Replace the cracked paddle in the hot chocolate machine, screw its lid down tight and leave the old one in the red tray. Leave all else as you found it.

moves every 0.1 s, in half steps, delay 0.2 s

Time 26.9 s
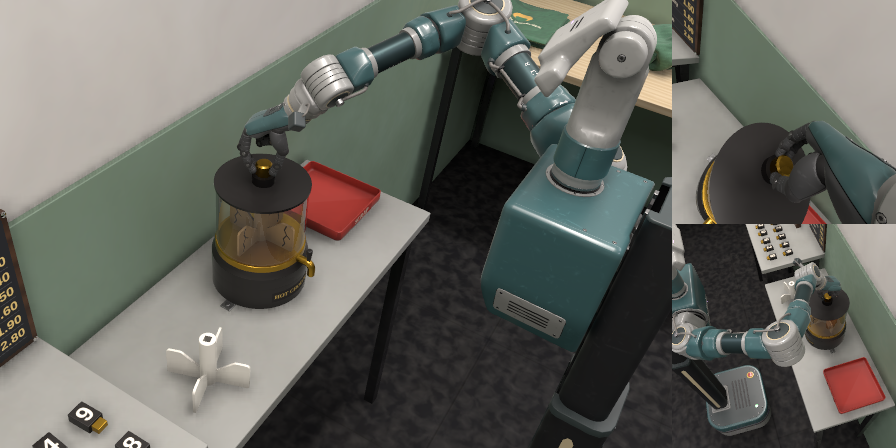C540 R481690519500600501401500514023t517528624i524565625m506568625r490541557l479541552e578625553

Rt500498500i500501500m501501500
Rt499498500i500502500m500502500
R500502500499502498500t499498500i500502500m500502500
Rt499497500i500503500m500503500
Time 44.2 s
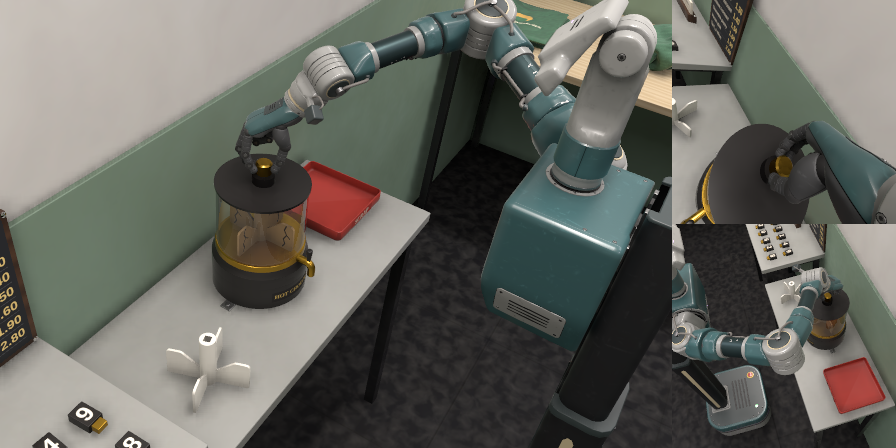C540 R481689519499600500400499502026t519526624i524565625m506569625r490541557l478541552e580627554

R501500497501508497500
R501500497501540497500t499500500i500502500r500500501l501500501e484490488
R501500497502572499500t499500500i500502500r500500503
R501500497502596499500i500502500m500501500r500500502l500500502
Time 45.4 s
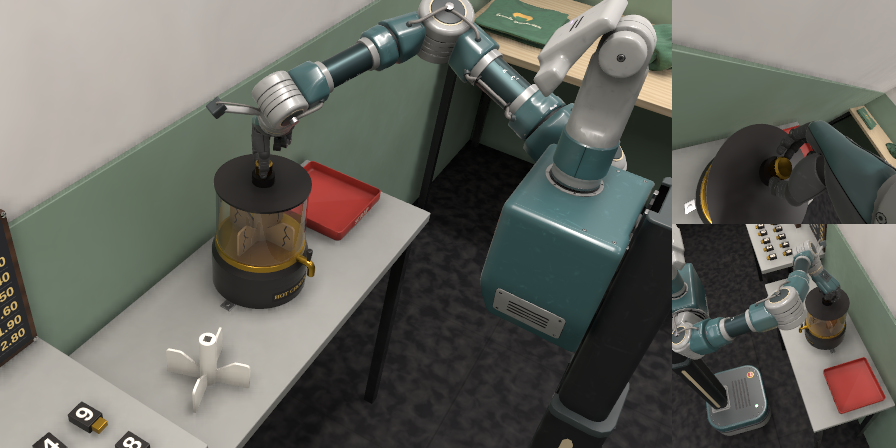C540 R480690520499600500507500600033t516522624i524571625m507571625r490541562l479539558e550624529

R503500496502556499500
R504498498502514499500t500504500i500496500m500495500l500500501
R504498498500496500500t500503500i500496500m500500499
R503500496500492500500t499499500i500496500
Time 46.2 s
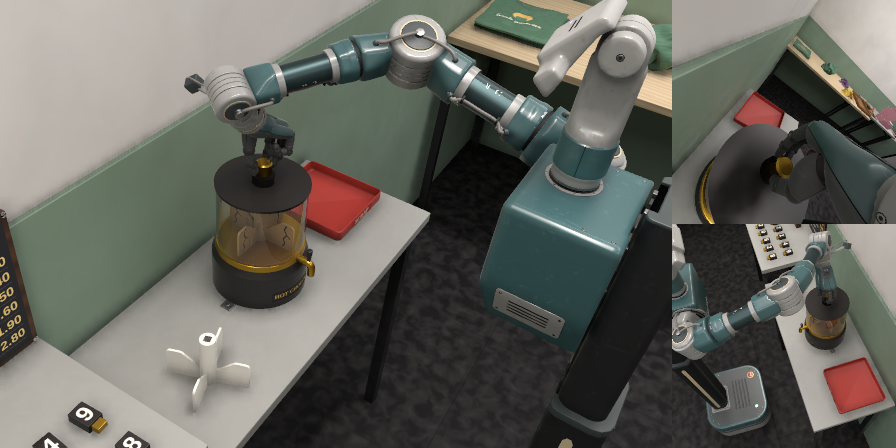C540 R480690520500600500557500582026t515524624i524563626m507568625r490540565l479539560e544628523

R505498497498376501500t500511498i499496498m499495498l501500497
R505498497498374501500t498512497i499495498m500494498
R506498499498374501500t496513496i499495498r500500497l501501498
R506498499498386501500t496515496i499494499m500493498l501500498
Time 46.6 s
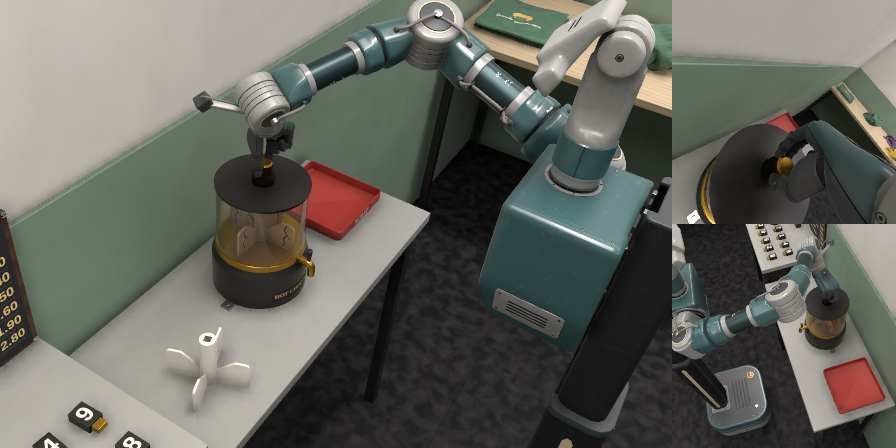C540 R480690519500600500488500599023t518527624i524563625m506567625r491540563l479539557e557621535

R505496502501408502500t496516495i499493498m500492497r500500497l500500498
R505496502501428502500t496518495i498492498m499491497r500500497l500500498
R504496503498438501500l500500498
R504494503498440501500t495517494r499501498l500501498e541512533
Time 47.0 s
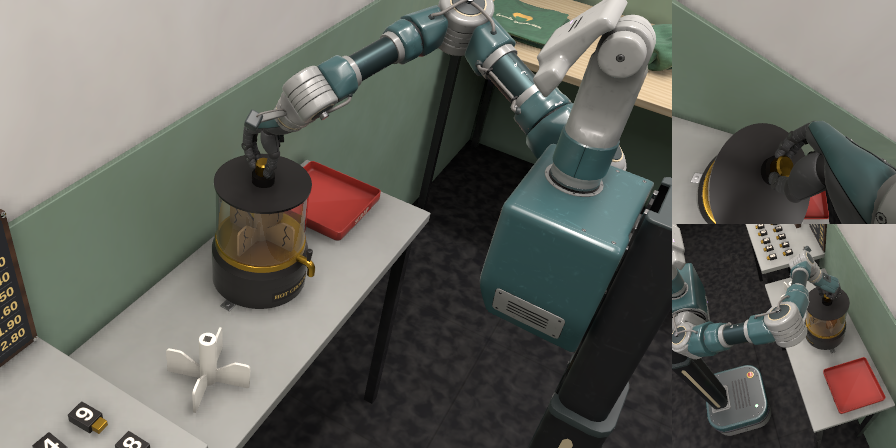C540 R480690519500600500425500566022t518528624i524562625m506567625r491540560l479540555e570622547

R504494503498440501500i499492497r499501498l500501498
R502492504501442502500
R502492504498442501500
R502490504498452501500t494517495r500502499l500501499
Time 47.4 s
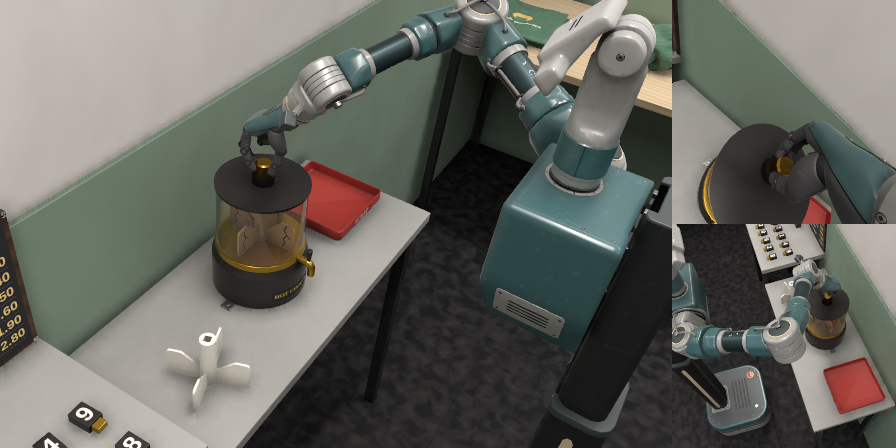C540 R480690518500600500404500530022t518528624i524563625m506568625r490541557l479541552e577625552

R500492504498472501500
R498496505m500489495
hold
hold
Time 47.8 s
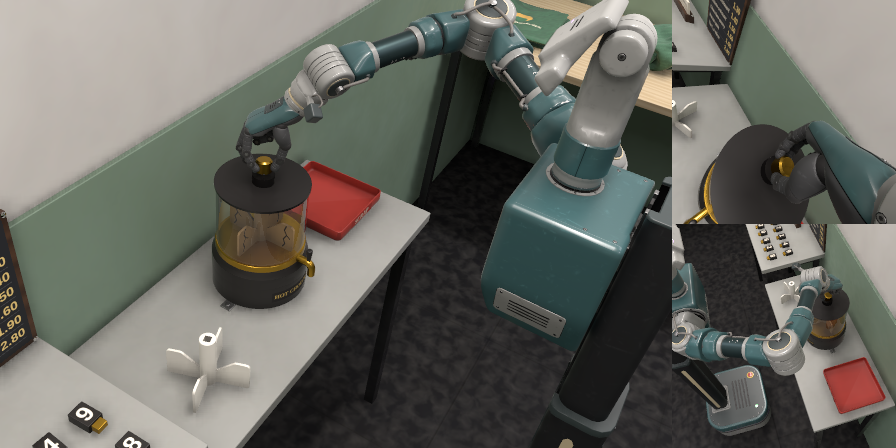C540 R481689518500600500400500502022t515528624i524562624m506568626r490542556l478542551e580628555

R500474504i499495499r500501500
R506450506
R527444508503506501500
R555460504500508500500t501518495i499495499m500486496
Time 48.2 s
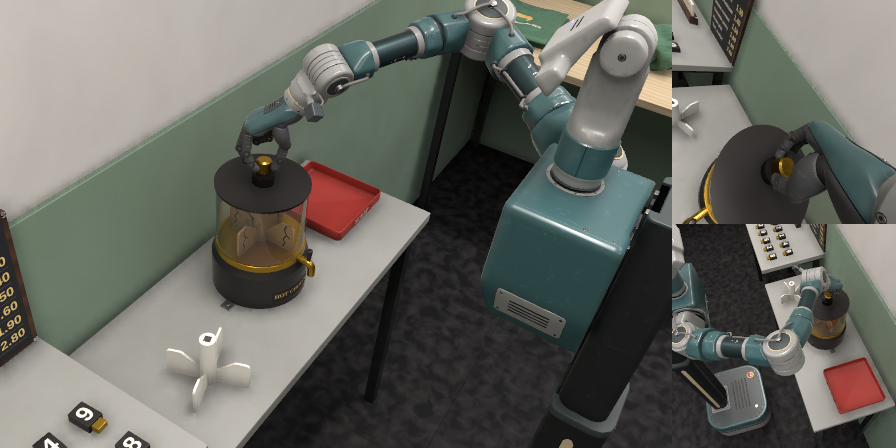C540 R481686519500600500400500502021t513528624i524561624m506569625r490543556l478542551e581626555

R583482507500512500500e571484521
R602502511500516500500
R609520511502518499500t503518495i499495498m500485494
R606532510501520497500
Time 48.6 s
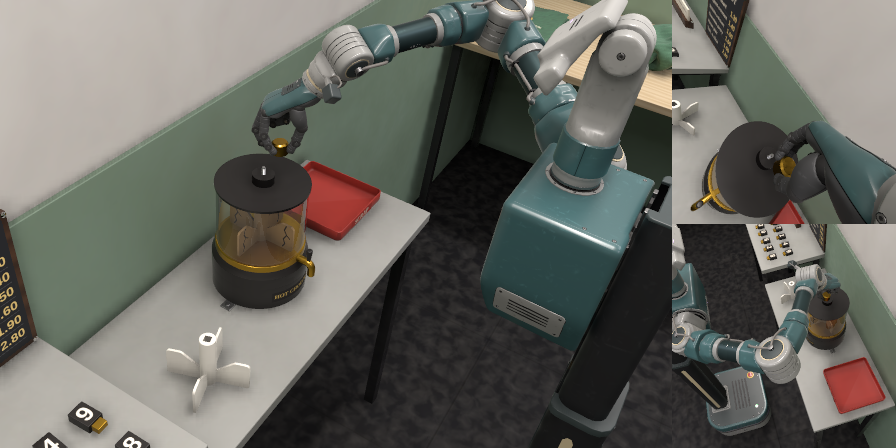C540 R493680521499600500400499508020t511529624i523559625m506569626r490543556l478542551e594623558

R593550508499522498500
R583566505499522498500t504519494m499485494
R568584504499522498500
R556594502502524499500e521542514
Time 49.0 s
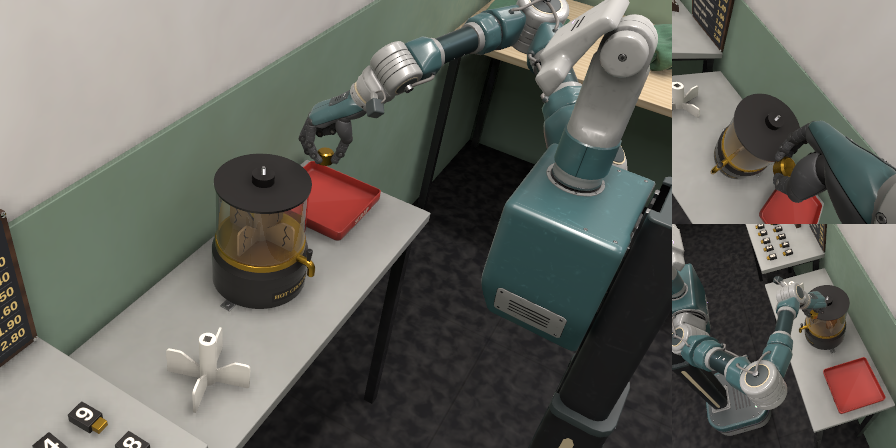C540 R513688523499600500403500523019t512529624i523558624m507568626r490543556l478542551e609629562

R543604499502524499500e501542511
R533608498502524499500
R525610500499522498500
R520612498500522500500
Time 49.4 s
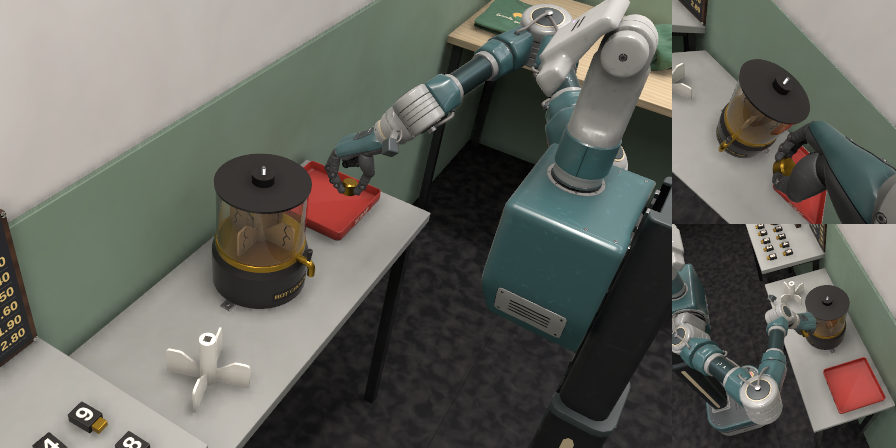C540 R524708524500600500408500538018t514530624i523558624m507568626r490543556l478542551e610638564

R515612499502520499500
R512612498502520499500
R509612500500518500500e464566492
R506612499501514502500t503518495i500497500m498485494e466562491
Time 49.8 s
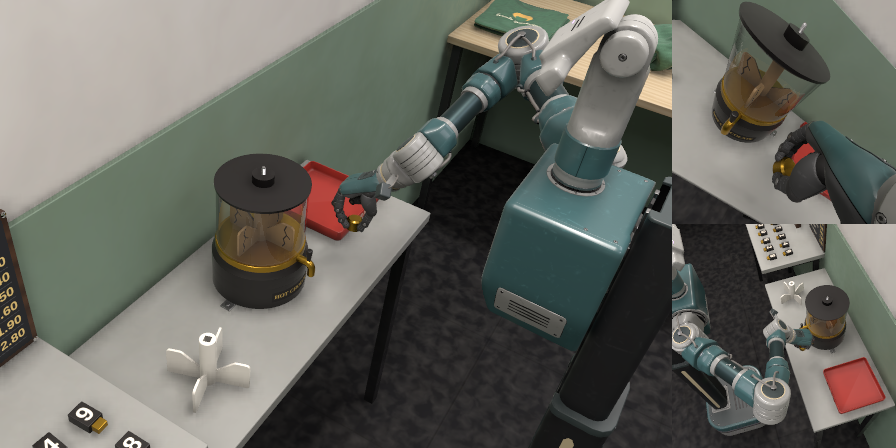C540 R528731524500600500414500551018t514530624i523558624m507568626r490543556l478542551e603651565

R504600498501510502500
R503586496
R501560497500504500500e475524491
R502536499e471498493
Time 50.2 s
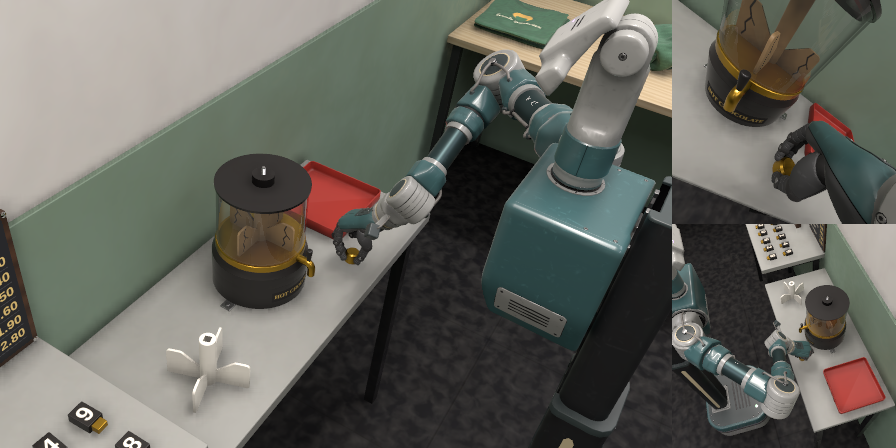C540 R529753524500600500419500559018t516530624i524558625m506568626r490543556l478542551e597663563

Re477488495
R501502497t499518494
hold
hold
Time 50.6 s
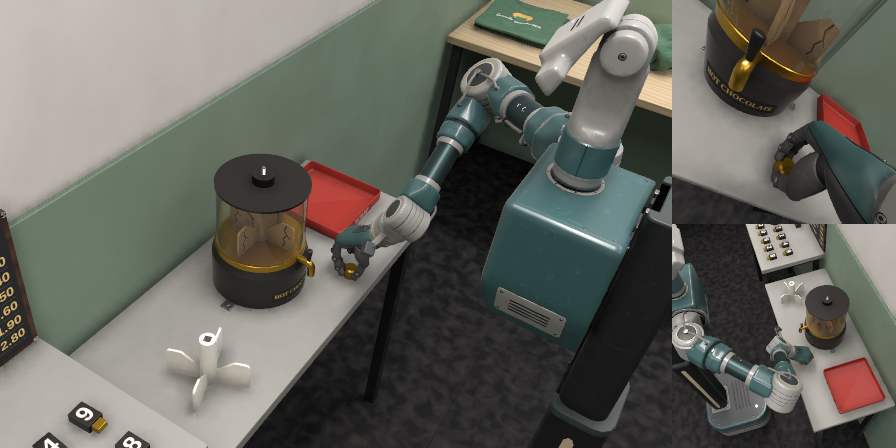C540 R529759524500600500420500560017t517530624i524558625m506567625r490543556l478542551e592663562

R501498497502502499500t499513496i499497499m500489496
R501498497502504499500t500505499i500499500m500496499e507510501
R501498497500504500500t500499500i500501500m500501500e512514500
R502492499500504500500t500499500i500502500m500501500e521512505
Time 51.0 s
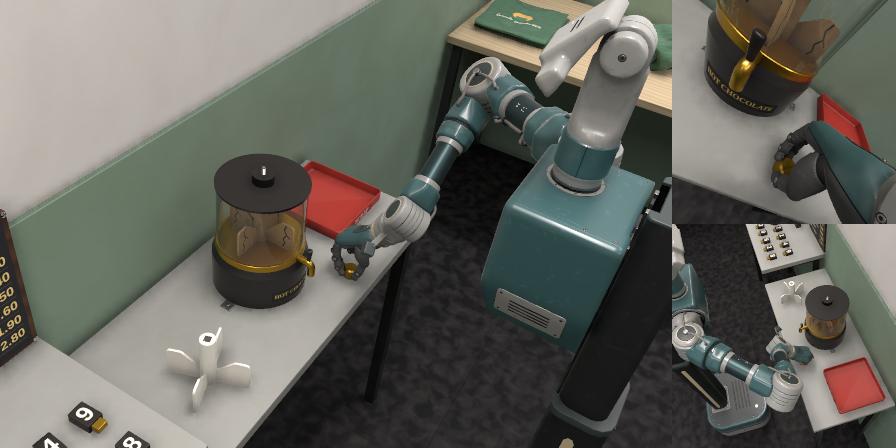C540 R529759524500600500420500560018t516530624i524558625m506568626r490543556l478542551e592664562

R502470499t500499500i500502500m500502500e517492507
R501442497t500498500i500503500m500502500e519470510
R498414496t500495500i500507500m500505499r500499501l500499501e521446514
R496396497t499489500i500515500m500510499r500500503l500500503
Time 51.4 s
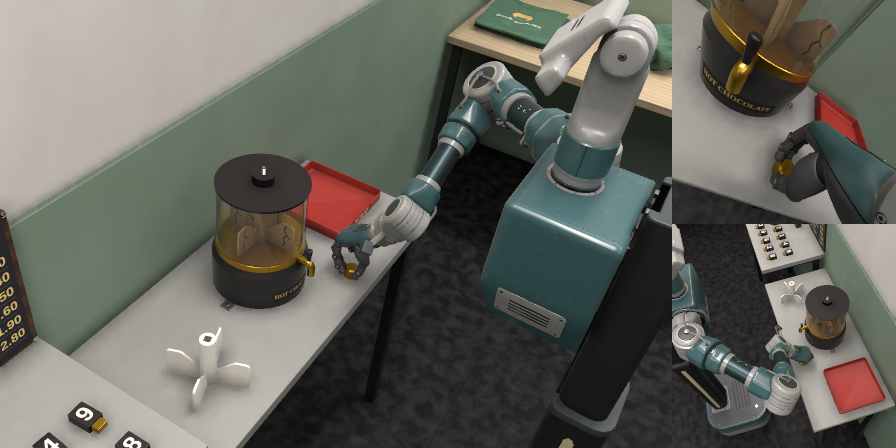C540 R529756524500600500422500562022t516528624i524560625m506570626r490543556l478542551e595663563

R492388498t499485500i500519501m500514500r500498506l501498505
R489388497i500515500m501510500r500499504l500499503
R485390494m501503500r500497504l501497504
R481390494r500498503l501499503
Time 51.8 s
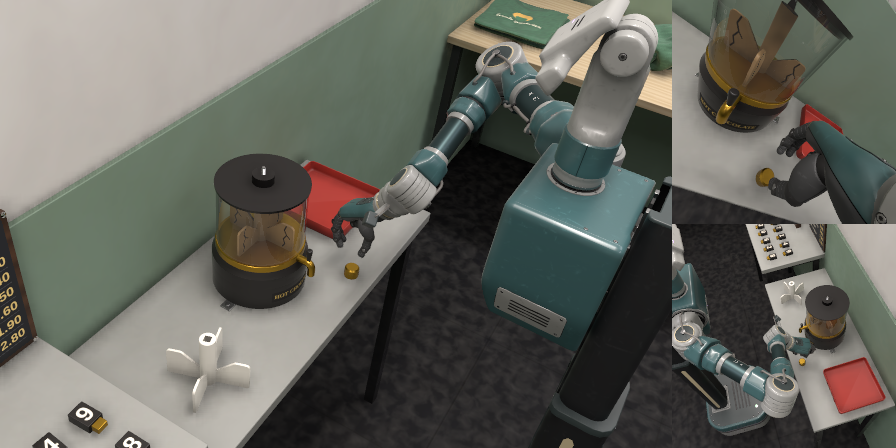C540 R528735524500600500422500562049t515516624i524578626m506582625r490542560l478540555e600650564

R472392495r500499504e504436495
R467394493r500500502e494436489
R459396493r500501502l500500501e489440488
R452400492l500500501
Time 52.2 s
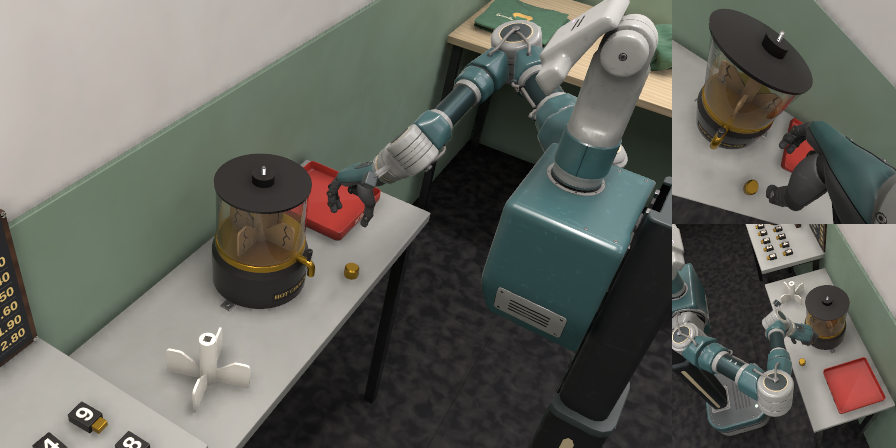C540 R523713524500600500422500562056t515511624i524582625m507583625r490540565l479539558e600638563

R441406491
R431414490
R418424488
R411434487
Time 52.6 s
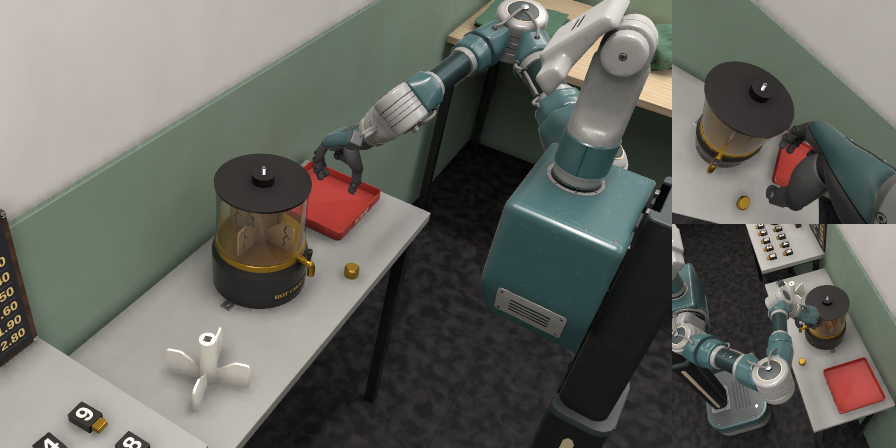C540 R513693523500600500422500562056t515511624i524582625m507583625r490540566l479539559e594628560

R404446487
R404458487e431480460
R411480487e436490462
R425502488
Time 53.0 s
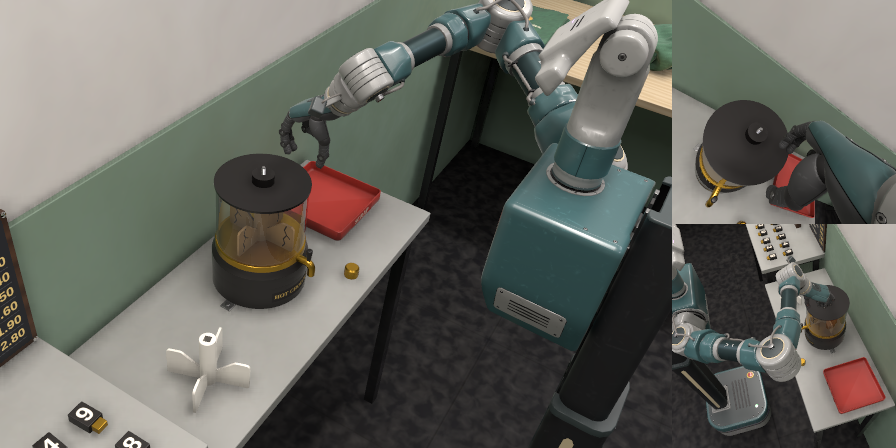C540 R495681521501600499422501562056t515511624i524582625m507583625r490540566l479539559e580623553

R452526492
R477536495
R494528497
hold
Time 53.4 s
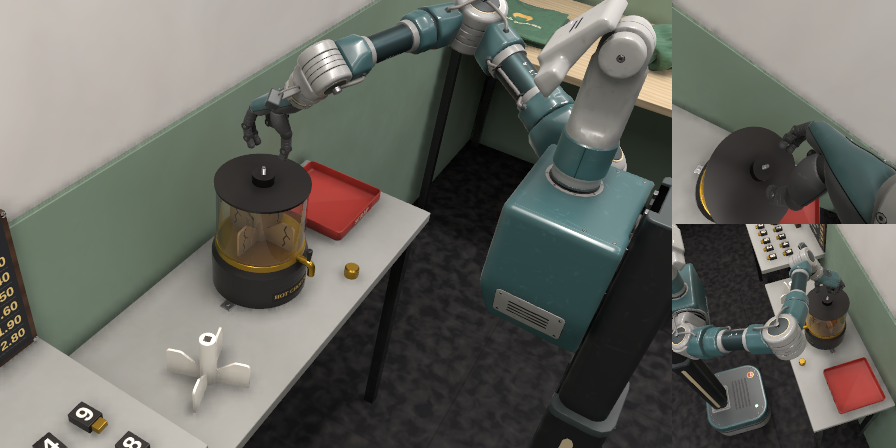C540 R481682519501600500422501562056t515511624i524582625m507583625r490540566l479539559e571624549

hold
hold
hold
hold
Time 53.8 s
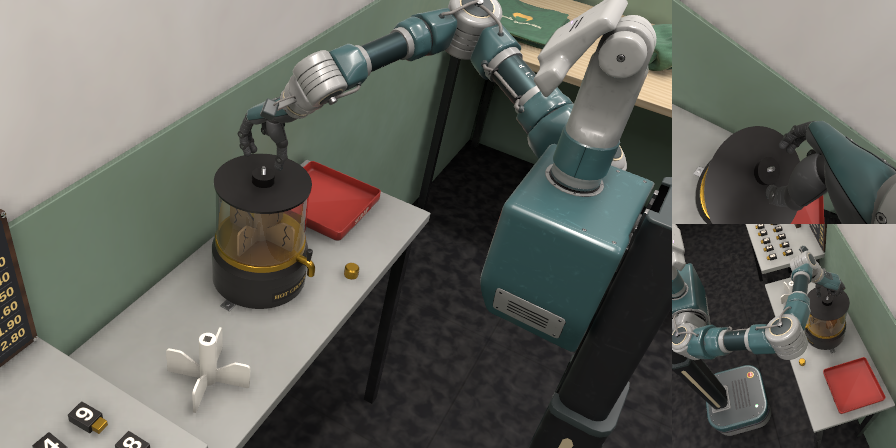C540 R481685519500600500422500562056t515511624i524582625m507583625r490540566l479539559e571625549

R500524496t500503500i500497500m500497500
R499548494t500505500i500498500m500498500
R501556493t501514499i499493500m500494499r500500498l500500498
R500542496t500503500i500496500m500496500r499500500l500500501
R503522496t500503500i500495500m500495500l500500501
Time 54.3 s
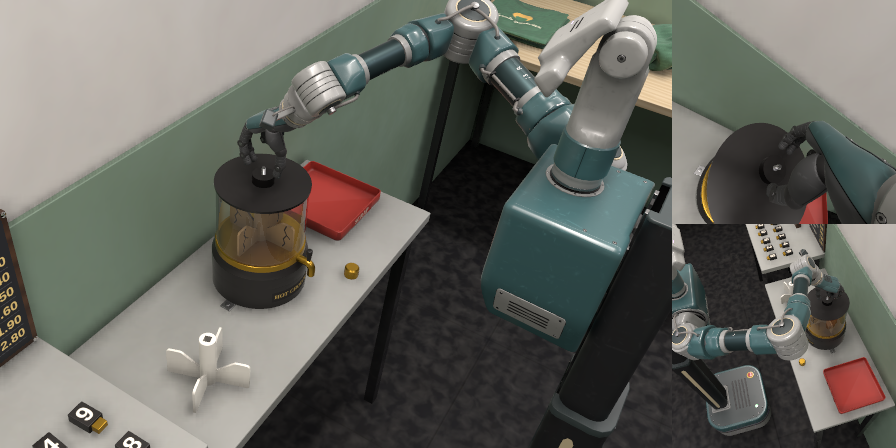C540 R480692519500600500422500562047t515517624i524579625m507580625r490540566l479539559e569628549

Rt499497500i500496500m500496500r500500501
Ri500496500m500495500
Ri500496500m500495500
Ri500496500m500495500
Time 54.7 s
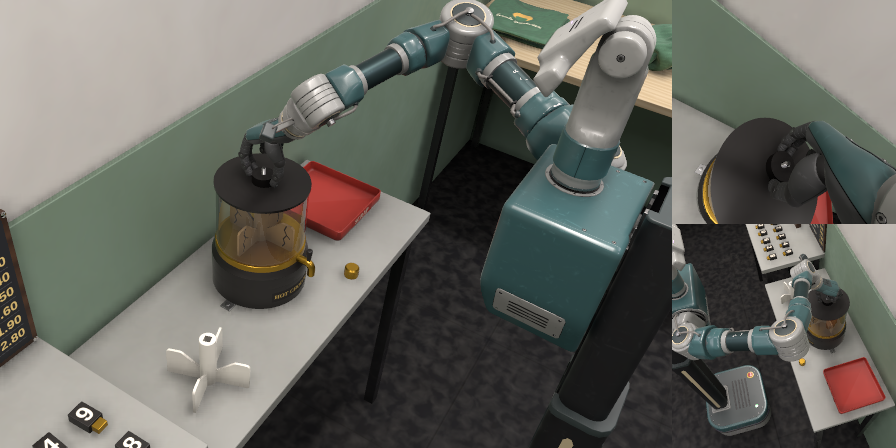C540 R481695519500600500422500562041t515518624i523573625m507574625r490540566l479539560e569630549

Ri500496500m500501500
Rt500504500i500499500m500498500
Rt501515498i499494499m499493498r500500498l500500498
Rt502521496i499491498m499490497r500500497l501500497
hold
Rt501519495i499489497m500488496r500500497l501501497
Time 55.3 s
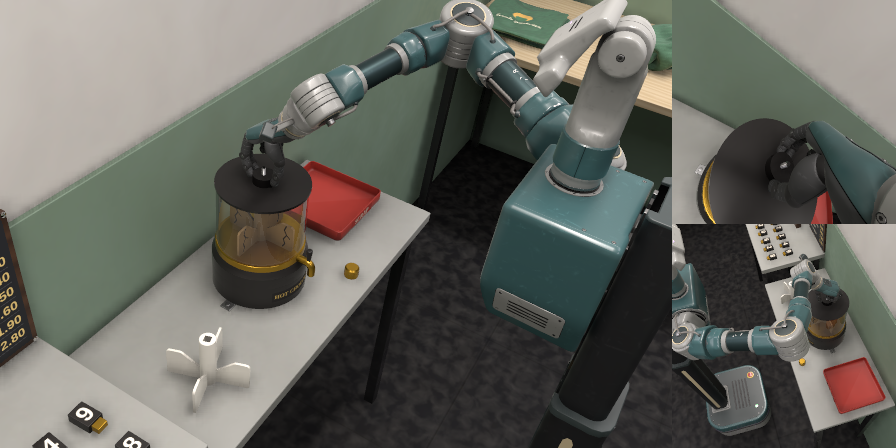C540 R481695519500600500422500562035t515521624i524571625m506572625r490540565l478539559e569630549

Rt501520495i499488497r500500497
Rl500500498
Rt501521495m500488496r500500497l500500498
Rl500500498
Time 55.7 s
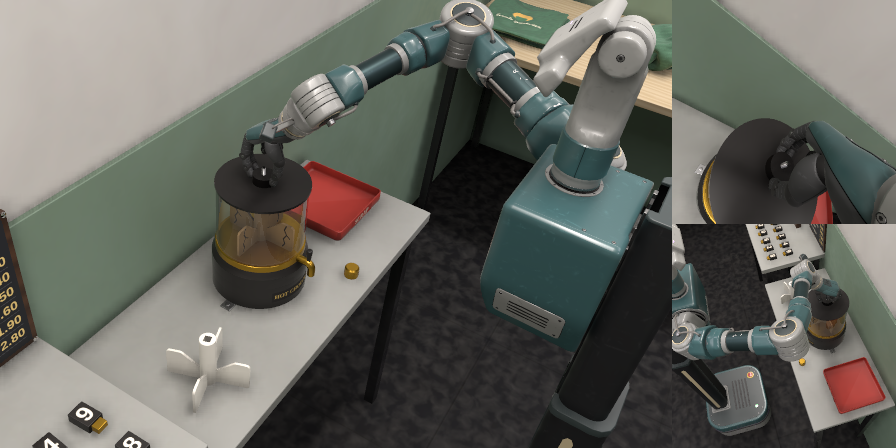C540 R481695519500600500422500562034t515521624i524570625m506571625r490540561l479540555e569630549

Rt501522494m500487496r500501497l500501498
Rt501523494i498488497l500501498
R503486496t501524494r500501498l500501498
R503462496i498487497m499486496
R501438497t502526493m499485495r499501499l500501499
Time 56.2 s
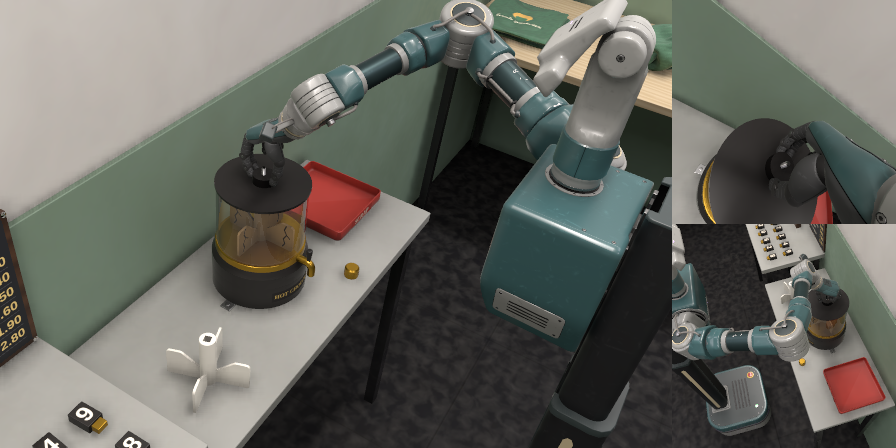C540 R481695519500600500422500562034t515521624i524569625m507571625r490541558l479541552e569630549

R500426496t502528492i498486496
R504430486m499485494r499501499
R511442471r500501499
R521462447
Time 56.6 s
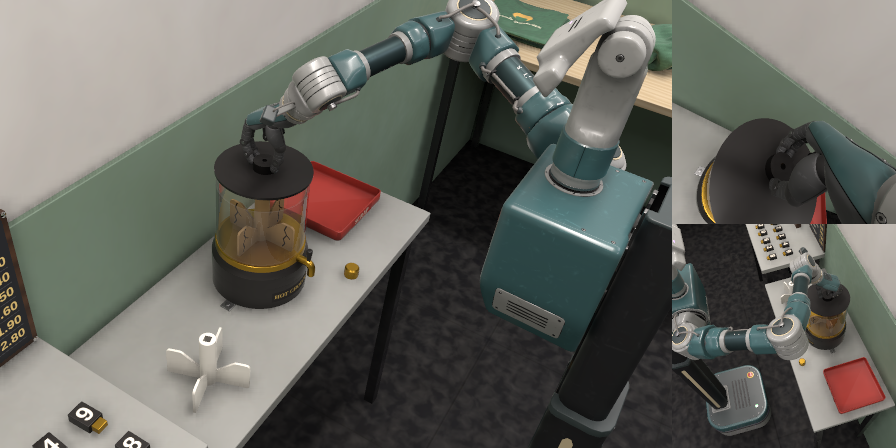C540 R481683519500600500422500562033t515521624i524569625m506571626r490542557l478542551e571624548

R534482420
R542498402e477476471
R546510393
R544516394
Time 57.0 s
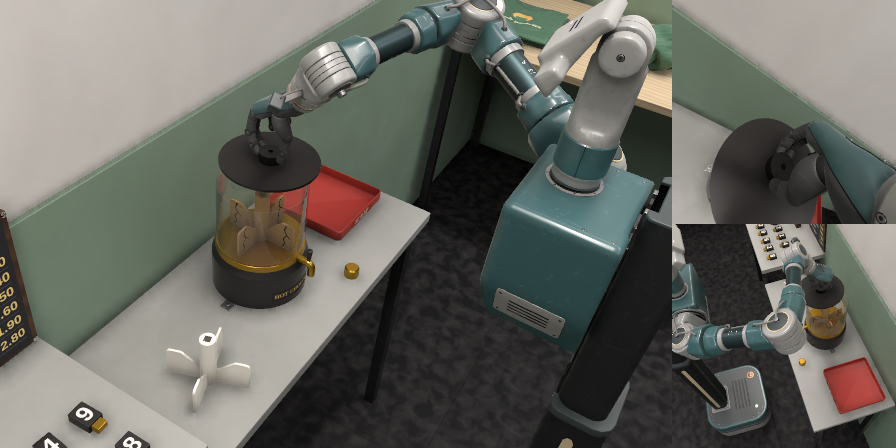C540 R485677507500600500422500562033t514521624i524569625m506570625r490543556l478542551e569619544

R545522395502500499500
R544532401
R541548405
R534568420
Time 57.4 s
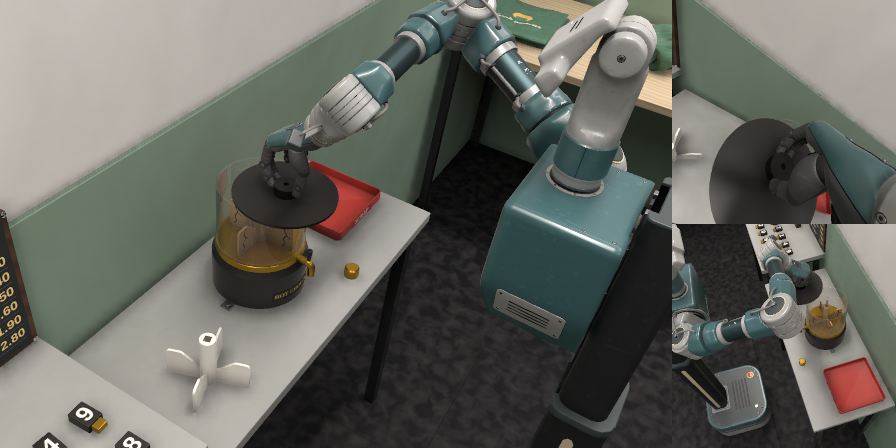C540 R494681486500600500422500562033t514521624i524569625m506570625r490543556l478542551e560617536

R525588441
R516602462
R511610478
R506612490
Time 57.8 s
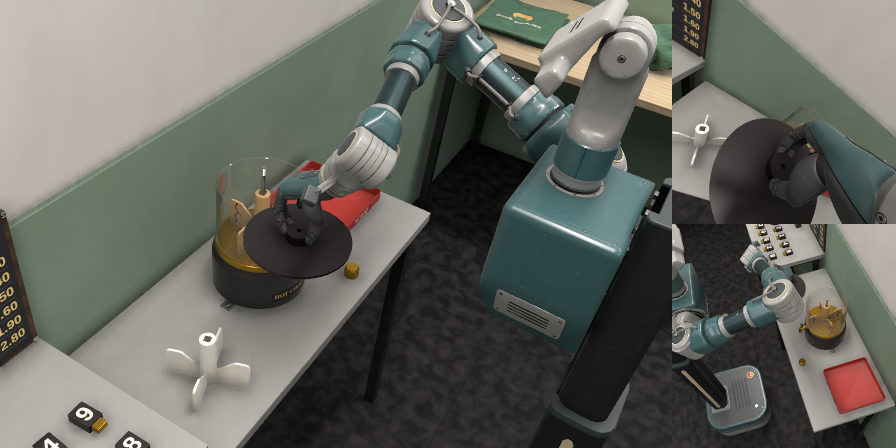C540 R499696471500600500422500562033t514521624i524569625m506570625r490543556l478542551e550624528

R503614496
R502614499
R502612499
R503612496e487598498
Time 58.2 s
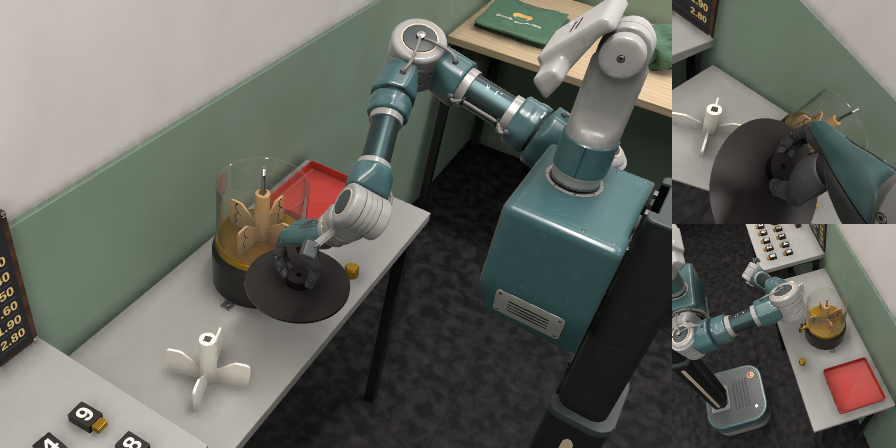C540 R500719470500600500422500562033t514521624i524569625m506570625r490543556l478542551e543638525

R503612496
R504608498e502606499
R502594499e509598500
R502574499e511578499
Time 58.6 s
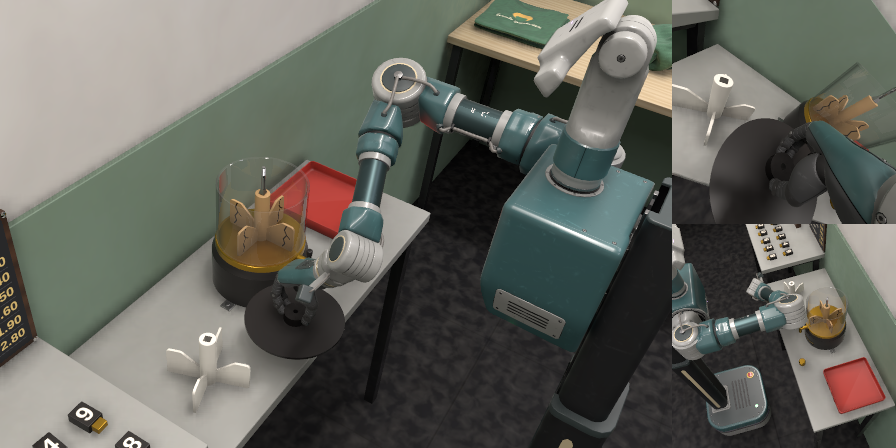C540 R500742470500600500422500562033t514521624i524569625m506570625r490543556l478542551e541657524

R500546500e505540497
R501522497
hold
R502500499
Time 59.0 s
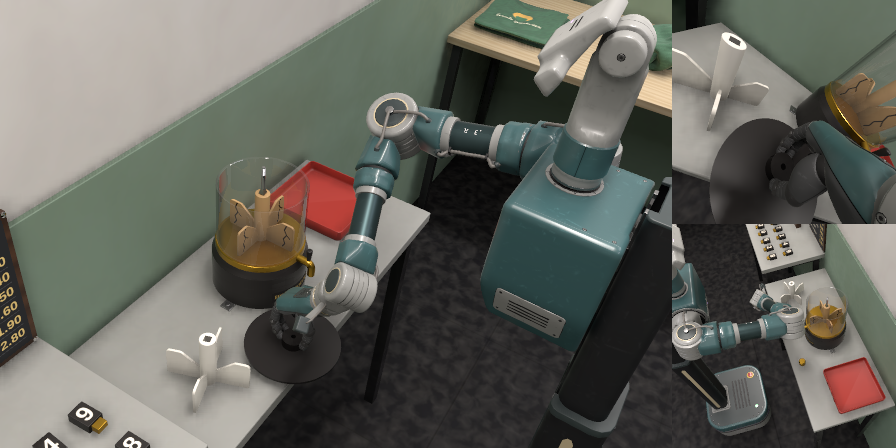C540 R500756470500600500422500562033t514521624i524569625m506570625r490543556l478542551e543668523

hold
Rt504529491r500501500
R501500497t503522495i498490498m500489497
R501500497500498500500t501507499i499497499m500496499r500500499
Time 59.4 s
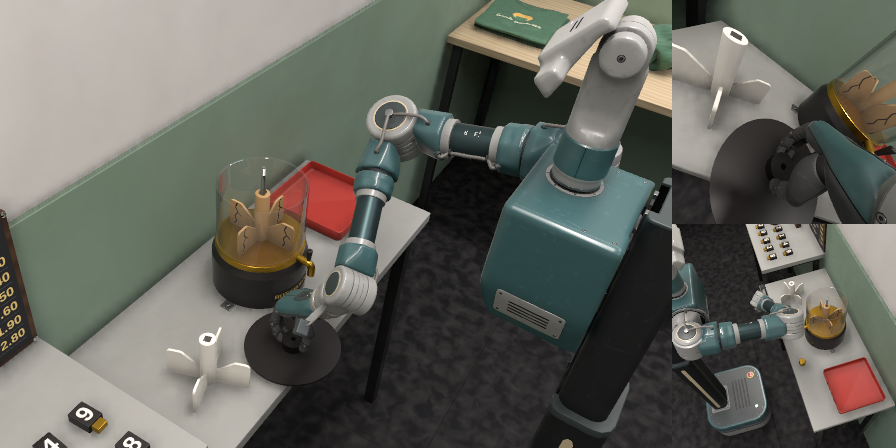C540 R500756470500600500422500562033t514521624i524569625m506570625r490543556l478542551e543668523

R501500497500496500500t500499500i500501500m500501500r500499500
R502500499500494500500t500499500
R502492499t499499500i500501500m500502500
R502468499t499498500i500502500m500502500
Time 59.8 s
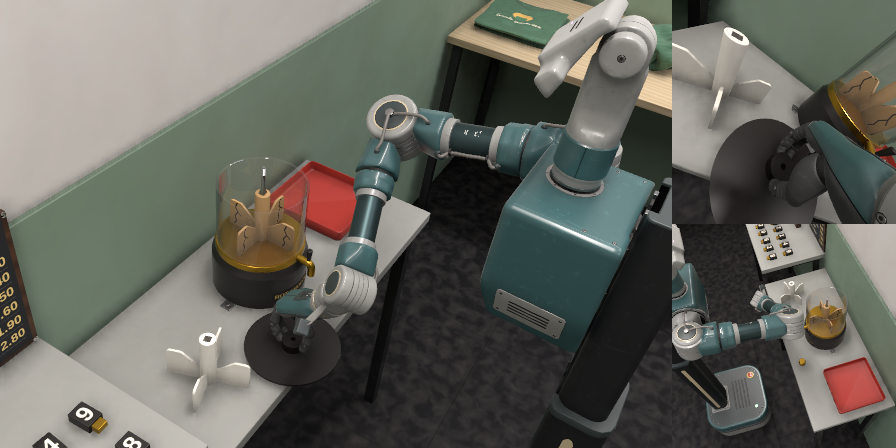C540 R500756470500600500421500561037t515519624i524570625m506572626r490542556l478542551e543667524

R499438498501498502500t500495500i500506500m500506500r500500501l500499501
R498410501t500495500i500508500m500506500r500499502
R498392501500500500500r500499506l501498505
R497384506t501499500r500499505l501499504
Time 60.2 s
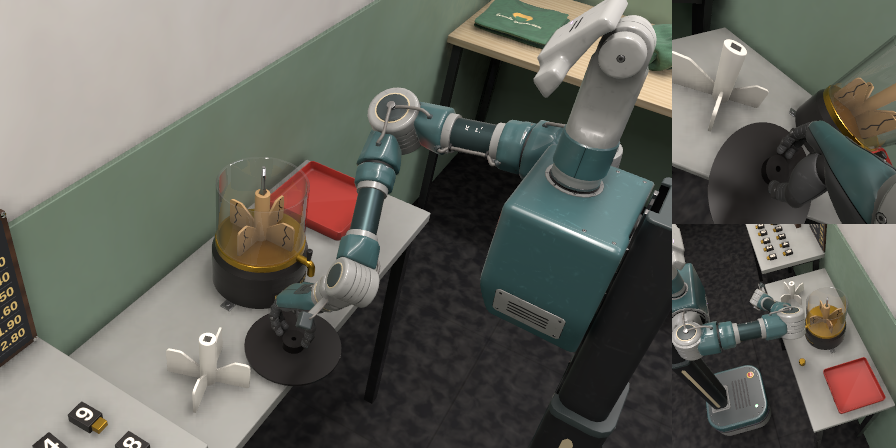C540 R500748470500600500419500559044t514516625i524574625m506576626r490542557l478541551e543660526

R495382507
R493384513r500500502l500499504
R493386515500502500500r500500502
R489388526
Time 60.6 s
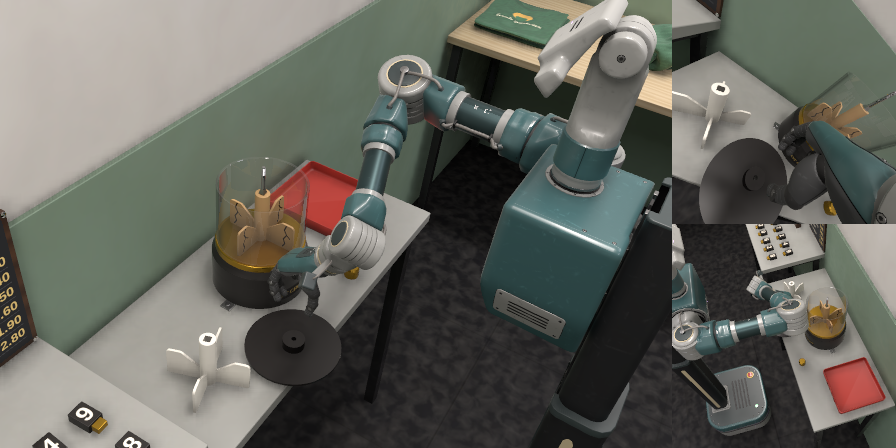C540 R499725471500600500420500560050t515514624i524579625m506579626r490541562l479540556e546645530

R486390533r500500502
R480396543r500500502
R476404552l501500501
R470418566500502500500
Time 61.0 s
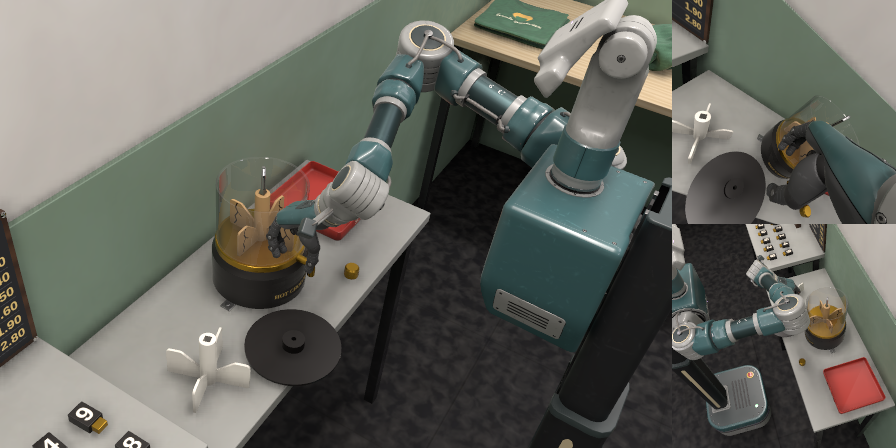C540 R497703477500600500420500560050t515514624i524579625m506579626r490541564l478539559e553631536

R465430578
R461448587
R458462594r500499501
R456476599500502500500
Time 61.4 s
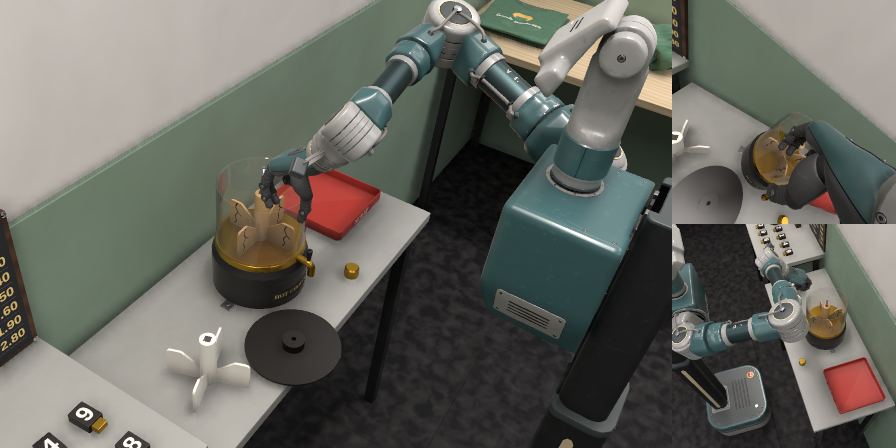C540 R491687492500600500421500561050t515514624i524579625m506579626r490541565l479539560e563626544

R456486599
R464506581
R474526557t500503500i500497500m500497500
R486556528i500499500m500498500
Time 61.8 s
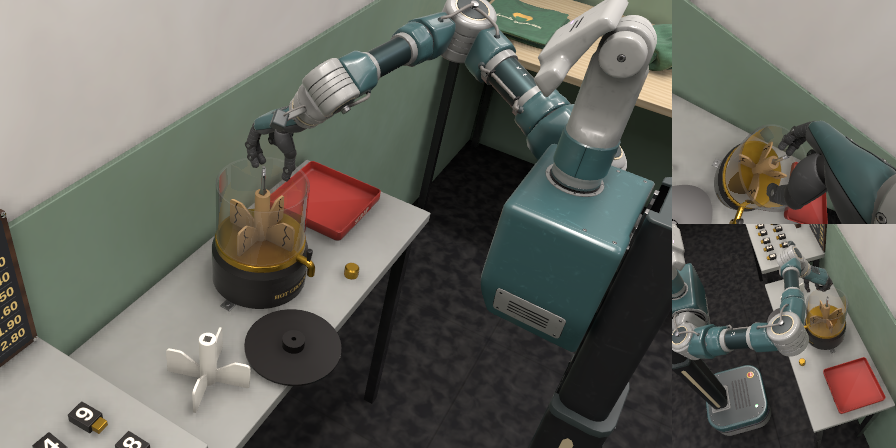C540 R483682513501600499421501562050t515514624i524579625m506579626r490540566l479539560e570628549

R496582509t500512498i499494499m500494498r500501498l500501498
R501598497t500504500i500497500m500497500r499500500l500501500
R503596496t500506499i500496500m500496499r500500499l500500499
R502574495t500499501i500500501m500500501r500500501l500500501
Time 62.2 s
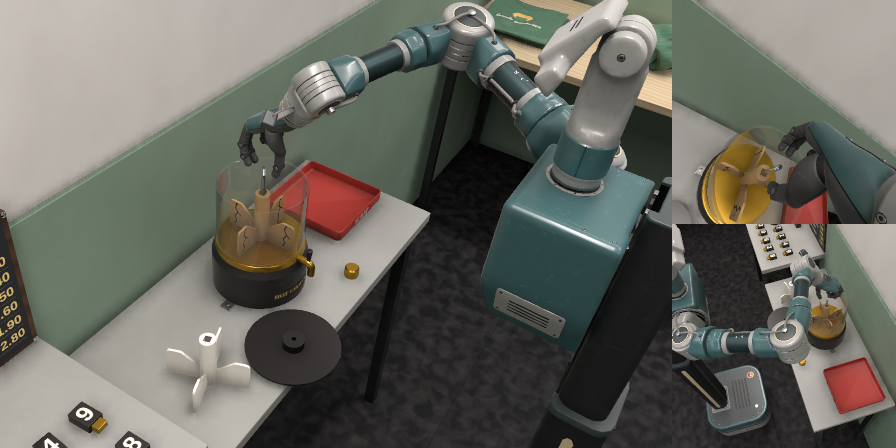C540 R480695519500600500421501562039t515521624i524575625m506575625r490540565l479539559e569636551

R503550496t500503500i500496500m500496500
R500522496i500495500
R501508497t500504500i500495500m500495500
Rt500503500i500495500m500496500
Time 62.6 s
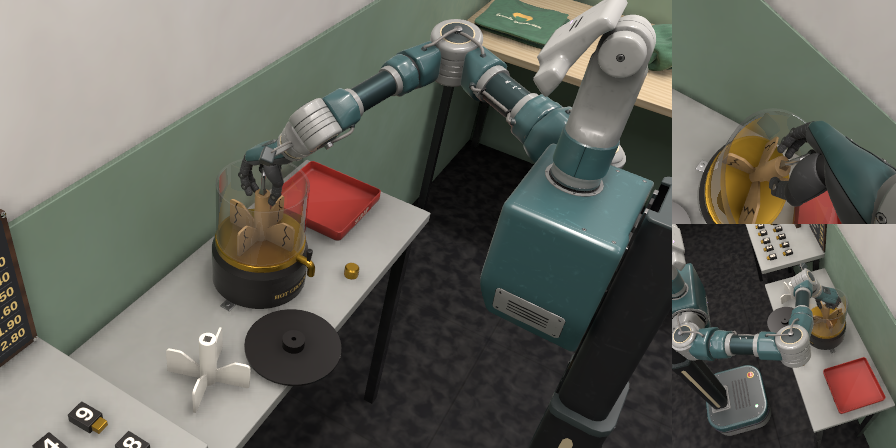C540 R481708519500600500421500562034t515523624i524572625m506572625r490540566l479539560e567642551

Rt500503500i500495500m500496500
Rt500503500i500495500m500495500
Rt500503500i500495500m501500500
Rt500499500i500495500
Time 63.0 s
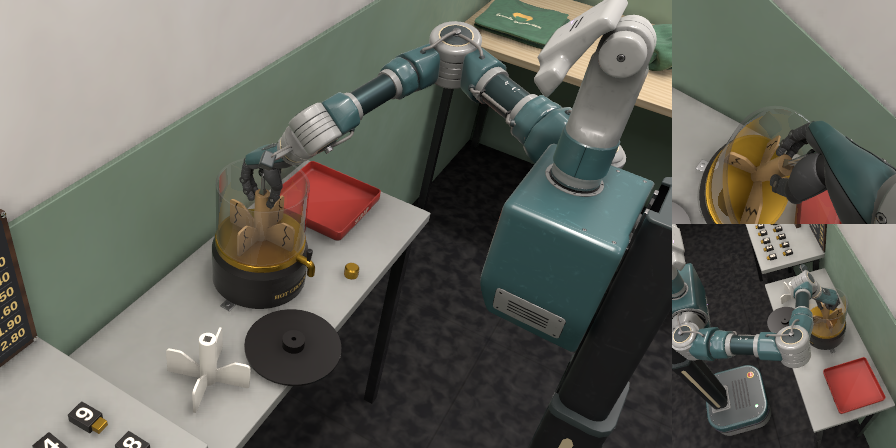C540 R480709519500600500421500562026t515526624i524566625m506567625r490540566l479539560e567642551

Rt500509498i499496499m500495498r500500499l500500499
Rt501518495i498492497m499490497r500500497l500500497
R501484497t501515496i499494498m499493498l501500497
R501456497t501516495i499493497m500492497r500500497
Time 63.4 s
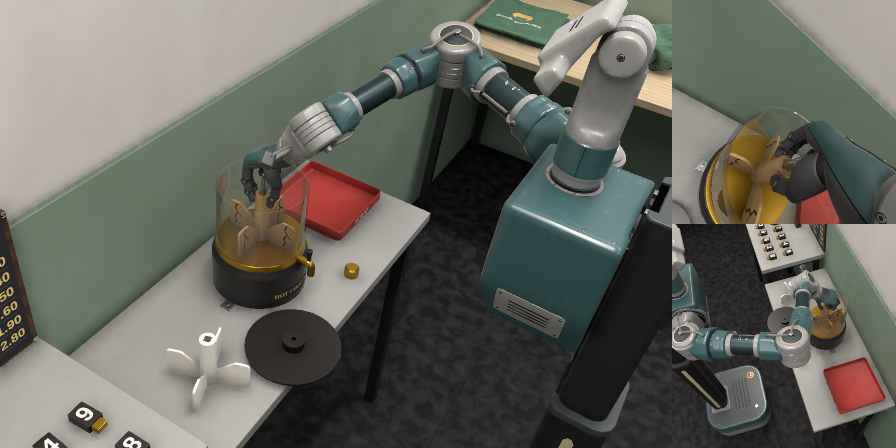C540 R480709519500600500421500562023t515527624i524564626m506566625r490540566l479539559e567642551

R501428497t501519494i499491497m500491496r500500497l501501498
R501410497t502521493i498490496m500489496l500500498
R501402497t502524492i498489496m500488495r500500497l500500498
R499400498t502526491i498487496m499487495r500500497l500500498
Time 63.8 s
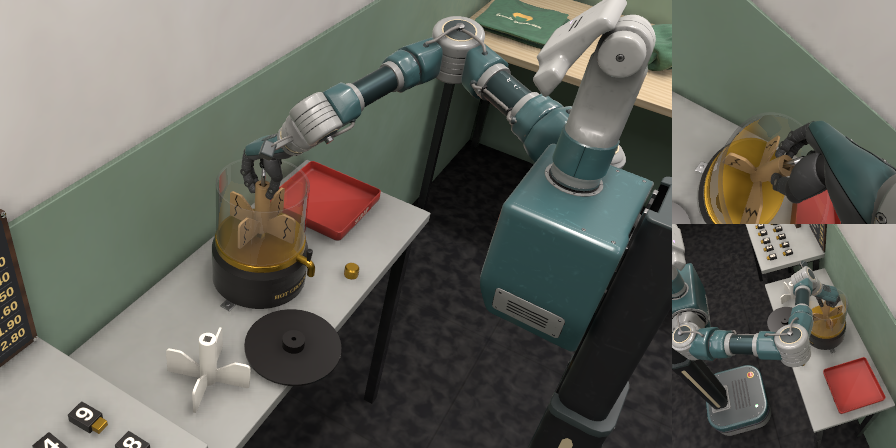C540 R480700519500600500421500562021t515528624i524563625m506566625r490540562l479540556e569636551

R501404497i498488496l500501498e509450491
R499402498r500501497l500501498
R500402496m500487495l500501498
R500402496
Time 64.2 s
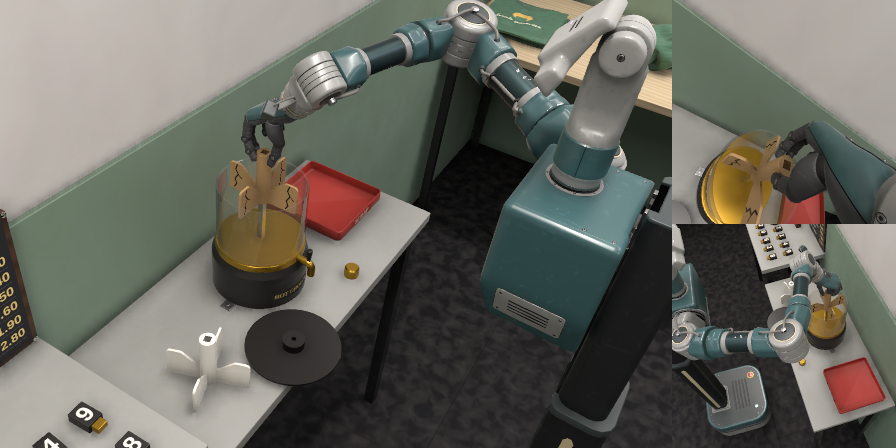C540 R481680519500600500422500562021t515529624i524563625m505566625r490540559l479540553e571626549

R505414504r499501499l500501499
R510430518
R521456543
R537478571r500501499
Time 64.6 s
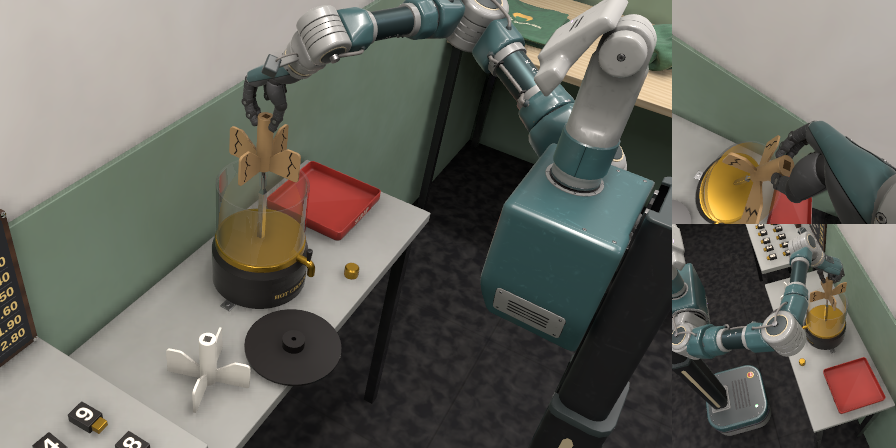C540 R481662520500600500421500562021t515529624i523563625m506566625r490541557l478541551e574619548

R548502592
R551516597
R550528596
R549534594
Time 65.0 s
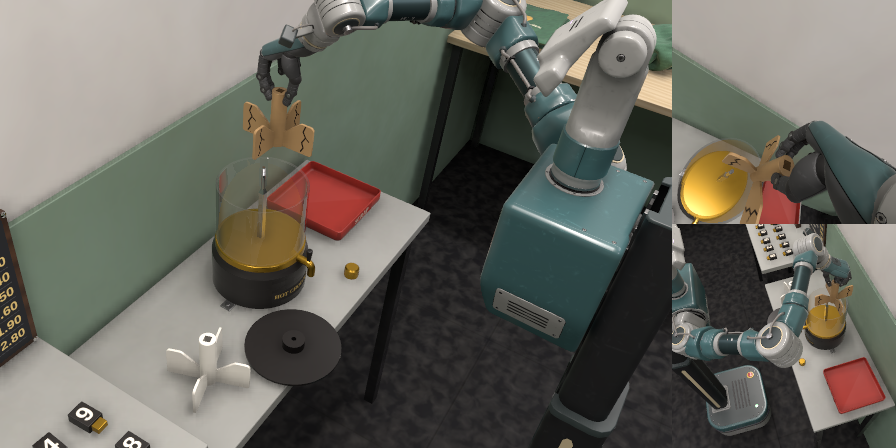C540 R489659535500600499422500562021t515529624i523563625m506566625r490542556l478542551e586622555

R548540592e572534531
R547546590e569534526
R545552587
R543560583
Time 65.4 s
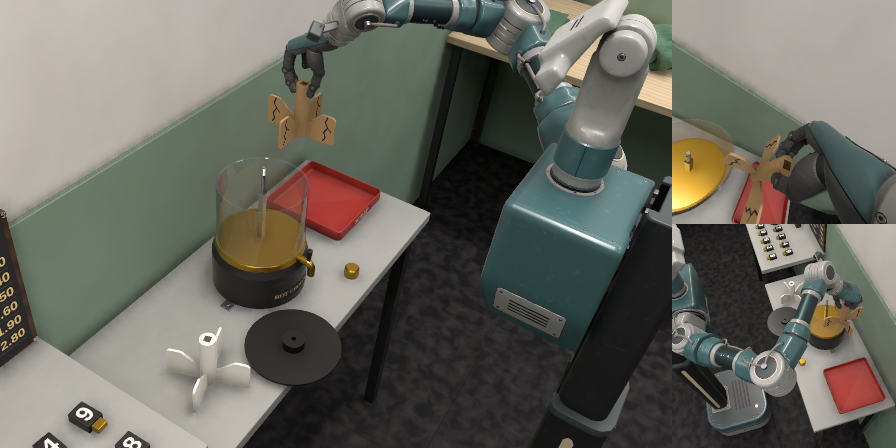C540 R499666554500600500421500562021t515529624i523563625m506566625r490542556l478542551e601629562

R540570578
R538578573
R535586563501500502500
R531592556
